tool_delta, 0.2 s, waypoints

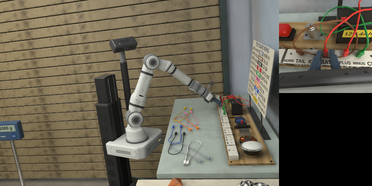R 504 657 1988, 77 64 -6, -8 0 -100, 20. Base. Camera 1534, -3 25 97, 99 12 0

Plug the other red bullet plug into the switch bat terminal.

R503501491500500500506 B500500500
